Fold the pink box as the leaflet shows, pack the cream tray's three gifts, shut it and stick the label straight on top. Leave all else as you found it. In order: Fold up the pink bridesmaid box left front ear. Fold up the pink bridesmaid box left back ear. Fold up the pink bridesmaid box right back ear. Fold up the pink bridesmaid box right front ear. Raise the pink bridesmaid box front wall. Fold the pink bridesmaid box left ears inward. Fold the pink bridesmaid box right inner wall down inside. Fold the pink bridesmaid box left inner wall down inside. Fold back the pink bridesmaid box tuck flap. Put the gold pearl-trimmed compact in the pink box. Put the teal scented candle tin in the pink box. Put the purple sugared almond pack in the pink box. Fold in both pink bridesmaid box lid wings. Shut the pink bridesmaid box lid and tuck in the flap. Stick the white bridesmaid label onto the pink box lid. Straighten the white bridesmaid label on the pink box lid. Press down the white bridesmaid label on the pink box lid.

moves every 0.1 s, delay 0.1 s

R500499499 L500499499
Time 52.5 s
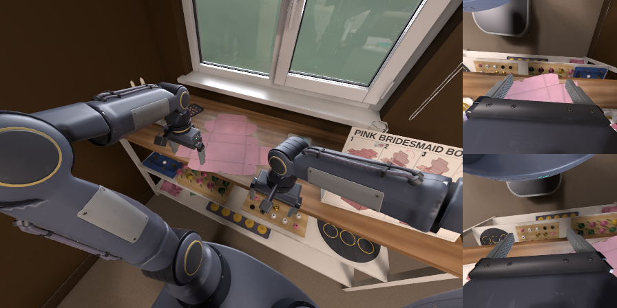C548 R531623312500600500411500546110e578534256 L462612353500600500411500546110e439531282 E527548

E491500
E467500
E434500
E400500
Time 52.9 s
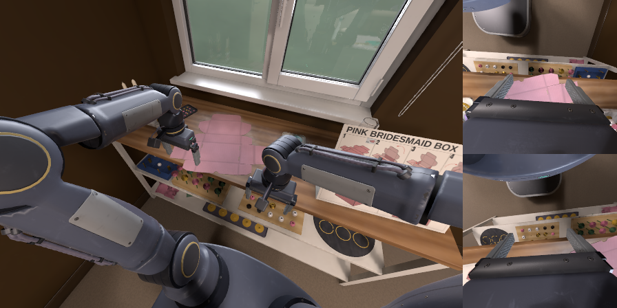C548 R526622314500600500408500540110e576534262 L454612350500600500408500540110e436531278 E523548

E375499
E364499
E369499
R501500499 E390500
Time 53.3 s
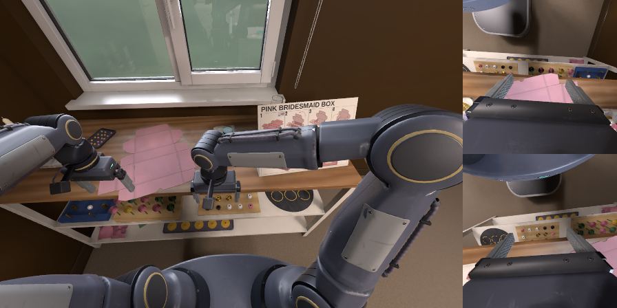C548 R484623316500600500400500490110e553534294 L403612313500600500400500490110e422531241 E494548

E423500
hold
hold
hold
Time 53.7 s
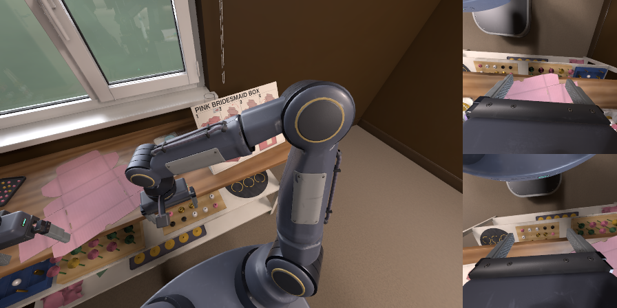C548 R458623306500600500409500459110e530534308 L383612278500600500409500459110e424531215 E476548

hold
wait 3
E506500
E526501
E557501
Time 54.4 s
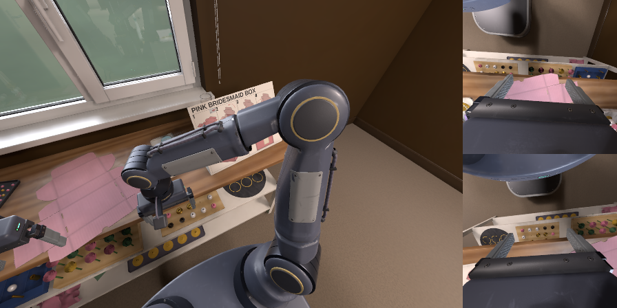C548 R458623305500600500409500458110e530534308 L382612277500600500409500458110e424531215 E475548

E590502
E620503
E642504
E654505
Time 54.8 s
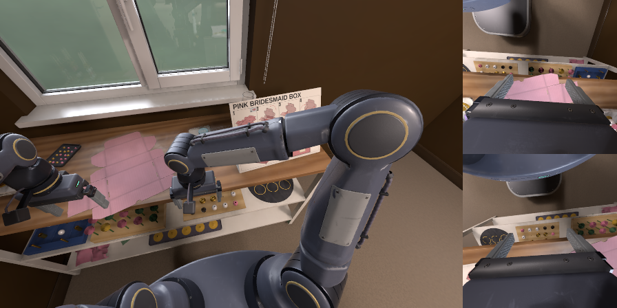C549 R476623314500600500402500481110e547534299 L396612304500600500402500481110e422531233 E489548

E655504
E644504
E621503
E590503
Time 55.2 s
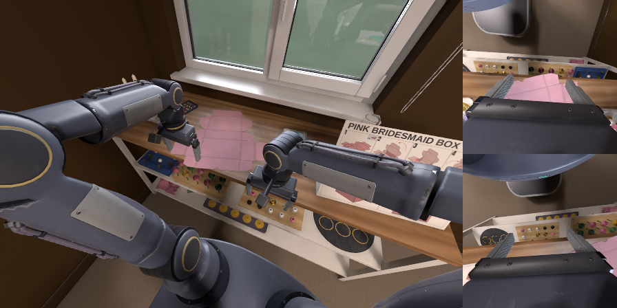C550 R534622311500600500413500550110e578533253 L467612355500600500413500550110e441531285 E530549

E554502
hold
hold
hold
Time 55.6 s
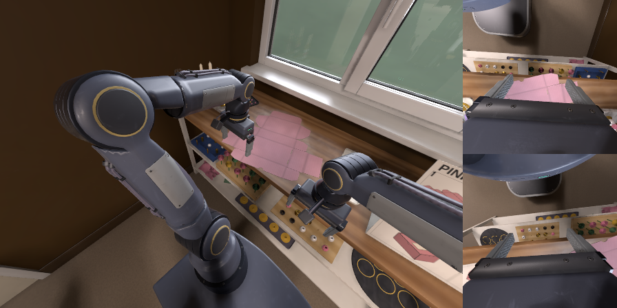C550 R556622297500600500432500573110e581533230 L505612360500600500432500573110e459530301 E547550

hold
hold
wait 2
B501507502
B503518507
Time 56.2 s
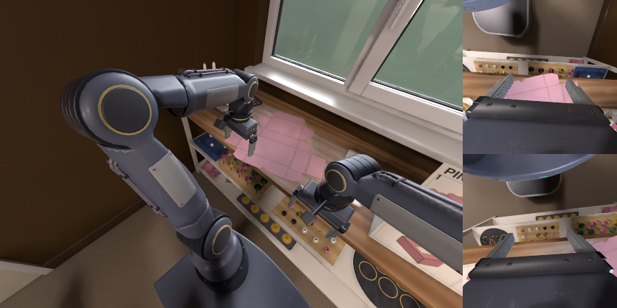C550 R557622296500600500433500574110e581533228 L507612360500600500433500574110e460530301 E548550

B506532512
B508543516
B510553519
B511560522
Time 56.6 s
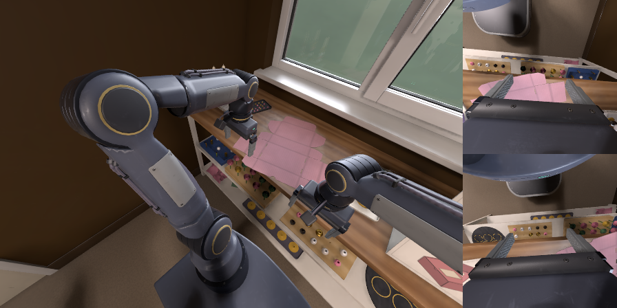C550 R557622297500600500433500574110e580533229 L507612360500600500433500574110e460530302 E548550

B512565524
B511566525
B511562523
B510557521
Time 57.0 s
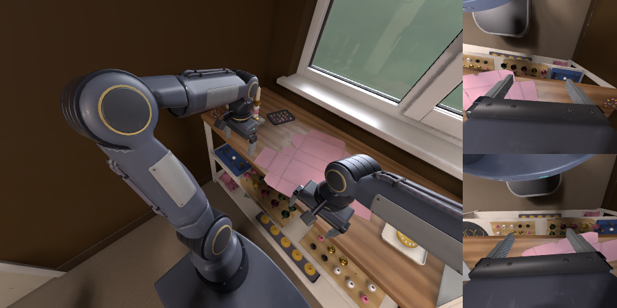C550 R557622296500600499433500574110e583533224 L507612359500600499433500574110e463530298 E548550

B509550519
B507539515
B505528510
B503515506
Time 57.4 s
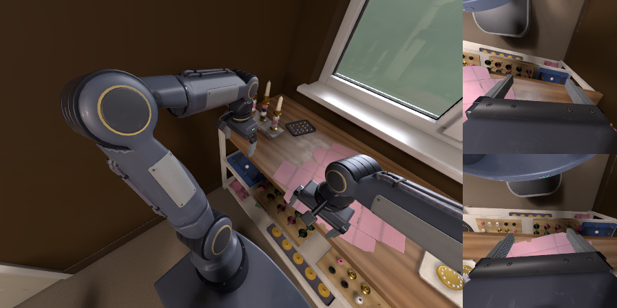C550 R557622296500600499433500574110e582533226 L507612359500600500433500574110e462530300 E548550

hold
hold
hold
hold
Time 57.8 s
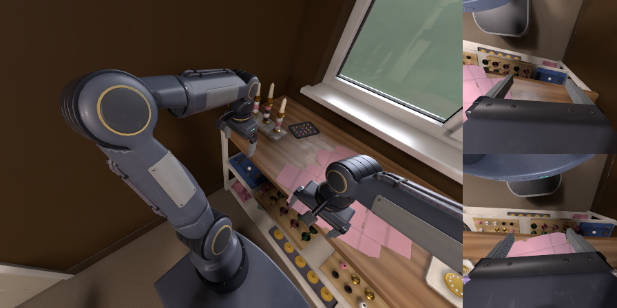C550 R557622296500600500433500574110e581533228 L507612359500600500433500574110e460530301 E548550

hold
hold
hold
E498500
E482500
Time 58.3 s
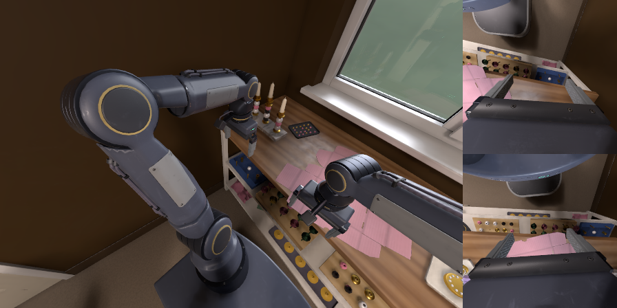C550 R557622296500600500433500574110e581533228 L507612360500600500433500574110e460530301 E548550

E453500
E419500
E388500
E365500
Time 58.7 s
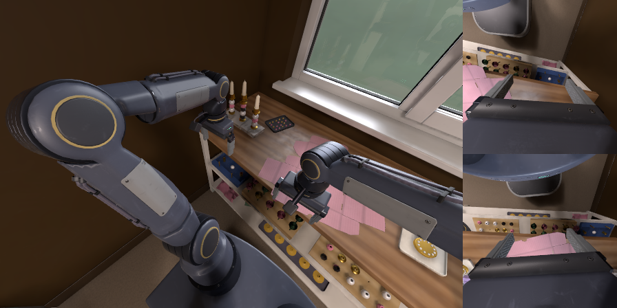C550 R543622307500600500419500559110e580533245 L481612358500600500419500559110e447530292 E536550

E354500
E358500
E375500
E402500
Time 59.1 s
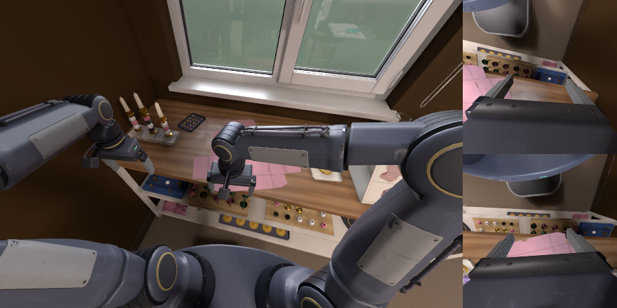C550 R495622318500600500400500503110e560533288 L415612326500600500400500504110e424530252 E502550

E439500
hold
hold
hold
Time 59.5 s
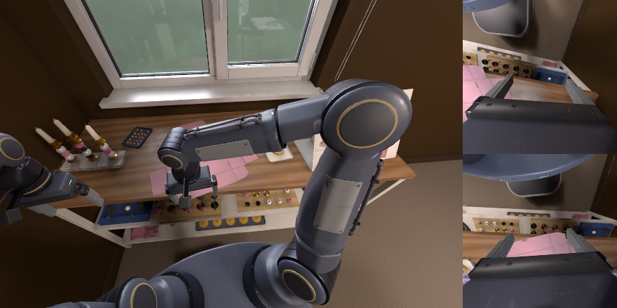C550 R473622313500600500403500477110e544533301 L393612300500600500403500477110e422530231 E487550

hold
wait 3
R501499500500499500500
R500499502500497500500
R500499506500493500500
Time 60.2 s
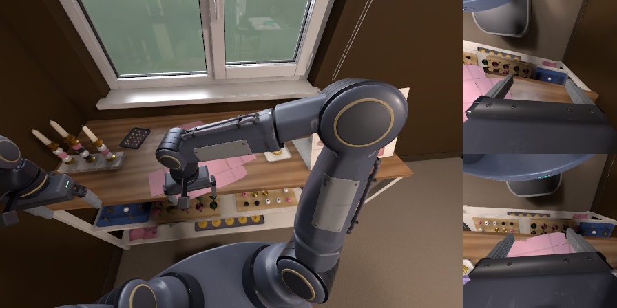C550 R472622313500600500403500475110e543533302 L393612299500600500403500476110e422530230 E486550

R500498510501489500500
R499498514501485499500e500505511
R499497517501482499500e500508515
R499497521500479499500e501509517
